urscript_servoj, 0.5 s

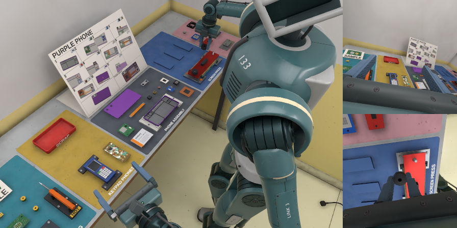R joints -37 61 30 86 68 -78 -93, 255 -607 82, 1 1 -100, -97 25 -1, 29. L joints -30 23 32 123 -72 51 -62, 379 309 268, 80 -59 -7, -58 -80 12, 110. Torso joints 509. Base. Camera 197 677 993, 10 -65 -75, -97 -22 6
servoj([-0.6392, 1.0601, 0.5176, 1.5076, 1.1895, -1.3651, -1.6244]) # right
rq_move(189) # right
servoj([-0.5167, 0.3986, 0.5628, 2.1421, -1.2598, 0.8928, -1.0890]) # left
rq_move(0) # left
set_torso([0.509])
set_base([0.000, 0.000, 0.0000])

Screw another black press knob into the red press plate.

servoj([-0.8503, 1.0583, 0.6480, 1.5328, 1.2643, -1.3106, -2.6508]) # right
rq_move(209) # right
